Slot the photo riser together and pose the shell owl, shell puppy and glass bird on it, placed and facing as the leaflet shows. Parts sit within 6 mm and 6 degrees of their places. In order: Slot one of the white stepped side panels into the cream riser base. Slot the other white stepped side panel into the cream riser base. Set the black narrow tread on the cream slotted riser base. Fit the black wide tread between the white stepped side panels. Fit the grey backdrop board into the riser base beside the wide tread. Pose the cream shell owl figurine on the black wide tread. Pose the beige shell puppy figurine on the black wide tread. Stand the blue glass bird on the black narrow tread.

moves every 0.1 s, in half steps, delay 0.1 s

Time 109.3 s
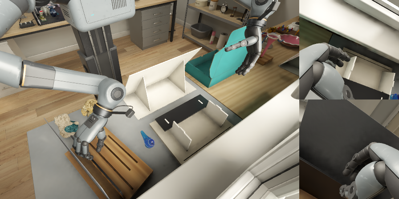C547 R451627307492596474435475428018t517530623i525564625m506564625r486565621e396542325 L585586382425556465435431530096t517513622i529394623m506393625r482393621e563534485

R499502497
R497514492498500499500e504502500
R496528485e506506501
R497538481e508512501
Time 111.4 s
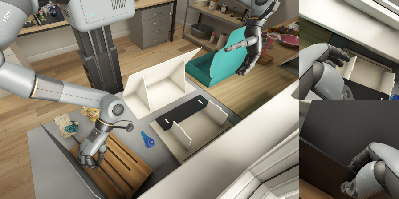C547 R450642303492596473436474428004t517536624i524556626m506556625r487557621e400549327 L584586382425556465434431530096t517513622i529394623m506393625r482393621e563534485

Rt504529486i498480491m500491494r501491498
Rt506538478i498474487m500486493r501493497
R501492503r501491496
R501480503i498474487r501492496
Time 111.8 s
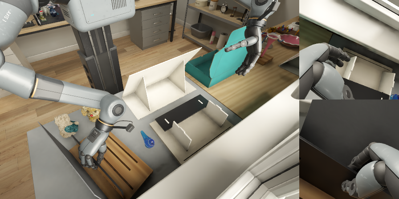C547 R450642303492596473436474428000t517539623i524555625m506555624r487555622e400549327 L584586382425556465434431530096t517513622i529394623m506393625r482393621e563534485

R500466500t506537479
R500456500e492472492
R500454500
R501456498
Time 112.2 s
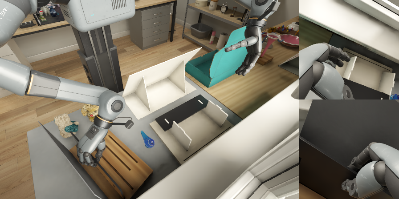C547 R450636304493596473436475427000t517539623i524555625m506554624r487553621e398545326 L584586382425556465434430530096t517513622i529394623m506393625r482393621e563534485

R500468500
hold
R500496500
hold
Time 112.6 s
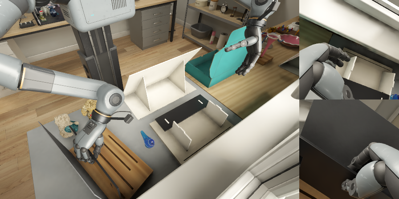C547 R450630303493596473436475428000t517538623i524555625m506554624r487553621e396542325 L584586382425556465434431530096t517513622i529394623m506393625r482393621e563534485

hold
L500492491499504502500
L499488482497508503500
L499510473496512500500
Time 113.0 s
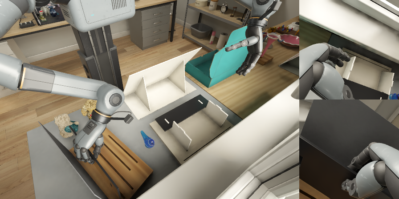C547 R450630303492596473436474428000t517538623i524555625m506554624r487553621e396542325 L584584381424555466436430531096t517513622i529394623m506393625r482393621e563534484

L498530471495518498500
L492518492494520493500
L489494521497516486500
L486480537500512485500
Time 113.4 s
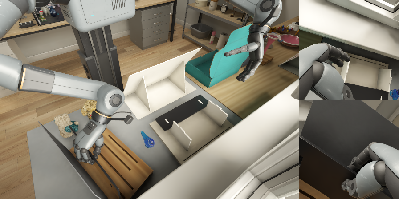C547 R450630303492596473436474428000t517538623i524555625m506554624r487553621e396542325 L583588379422558475437435543096t517513622i529394623m506393625r482393621e564537481

L485478535501510487500
L491486520501506492500
hold
hold
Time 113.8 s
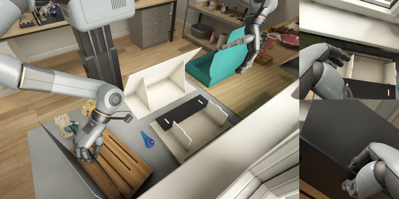C547 R450630304493596473436474428000t517538623i524555625m506554624r487553621e396542325 L581585384425563479435439545096t517513622i529394623m506393625r482393621e563533485

hold
hold
hold
L499498502
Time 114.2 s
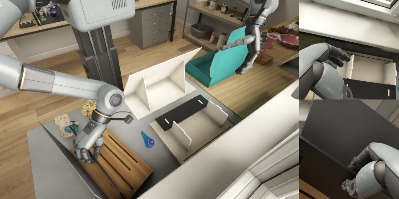C547 R450630303492596473436474428000t517538623i524555625m506554624r487553621e396542325 L581585384425563479435438545096t517513622i529394623m506393625r482393621e563533485

L499498502
R500498500
Rt507537478i498474486m500489494
hold
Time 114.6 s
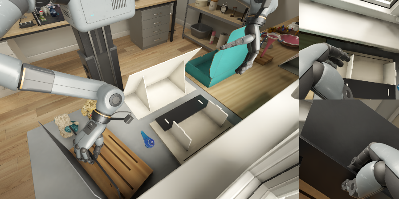C547 R450630303492596473436474428000t517538623i524555625m506554624r487553621e396542325 L581585384425563479435438545096t517513622i529394623m506393625r482393621e563533485

hold
R505486502503496503500
R513474506506492507500
R522468510508486512500
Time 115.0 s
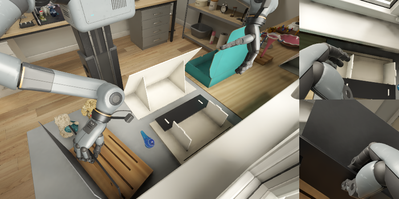C547 R451628304492596474438474426000t517539623i524555625m506554624r487553621e396541325 L581585384425563479435438545096t517513622i529394623m506393625r482393621e563533485

R527468514511480516500
R533464514512476516500
R537462516516474518500e523474493
R538460517516474518500
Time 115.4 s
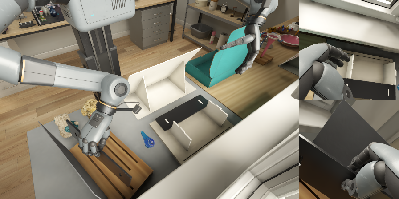C547 R457621307484597481453475415000t517539623i524555625m506554624r487553621e398538324 L581585384425563479435438545096t517513622i529394623m506393625r482393621e563533485

R538460517516472518500
R538462519517470516500
R538460519516470514500
R538460519514470513500
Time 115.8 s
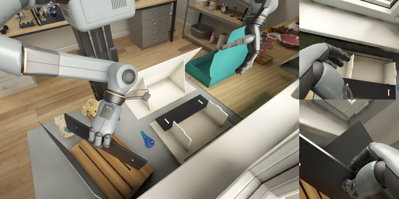C547 R465613310475596488476482405000t517539623i524555625m506554624r487553621e403533323 L581585384425563479435438545096t517513622i529394623m506393625r482393621e563533485

R538462517514468513500
R538462517517468512500
R538462519515468511500e514470497
R536464518513468510500
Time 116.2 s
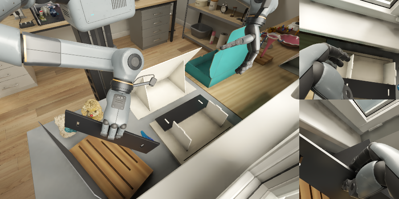C547 R474604314468595493501492400000t517539623i524555625m506554624r487553621e406528322 L581585384425563479435438545096t517513622i529394623m506393625r482393621e563533485

R536464518514466508500
R536466518514466508500
R533470519511466509500
R536472518508466508500
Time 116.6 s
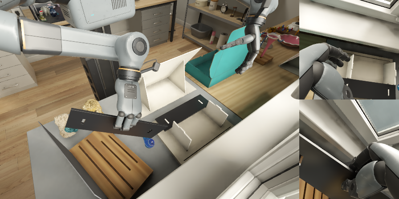C547 R481597318463593493526503404000t517539623i524555625m506554624r487553621e408522322 L581585384425563479435438545096t517513622i529394623m506393625r482393621e563533485

R536474518508466508500
R534478517508464508500
R533480519506464507500e513484501
R533482519504464506500e514482502
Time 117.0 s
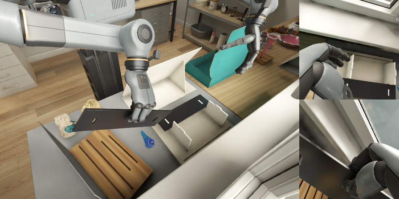C547 R489592322460591488551511415000t517539623i524555625m506554624r487553621e411520322 L581585384425563479435438545096t517513622i529394623m506393625r482393621e563533485

R531484518504464506500
R531486518503464508500
R531488518503464508500
R530492517501464507500
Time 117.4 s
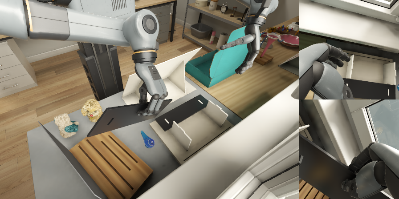C547 R496589325460589479572516432000t517539623i524555625m506554624r487553621e414517322 L581584384425563479435438545096t517513622i529394623m506393625r482393621e563534485

R530492517499464508500
R530492517499464508500
R530494517500464509500
R530498517499464508500t506537479m500490495e521490503
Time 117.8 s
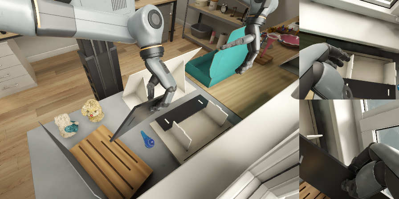C547 R503588329462587468586521454000t517539623i524555625m506554624r487553621e418516322 L581585384425563479435438545096t517513622i529394623m506393625r482393621e563534485

R528500516498464510500
R528500516498466510500
R528502516496466509500
R528500516496464509500 L500498500
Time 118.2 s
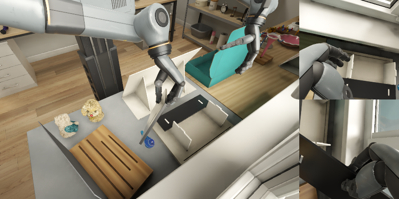C547 R509588332465583457593528478000t517539623i524555625m506554624r487553621e423515323 L581585384425563479435438545096t517513622i529394623m506393625r482393621e563533485

R526502516498464510500
R524506515495466511500
R524506515495466511500
R526506516495466511500
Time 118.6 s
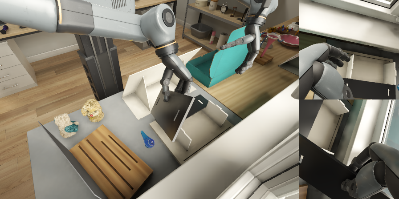C547 R515589334471579446593536503000t517539623i524555625m506554624r487553621e427515324 L581585384425563479435438545096t517513622i529394623m506393625r482393621e563533485

R524508515494466513500e528490510
R524510515494466513500
R525508513494466513500
R524510515494466513500
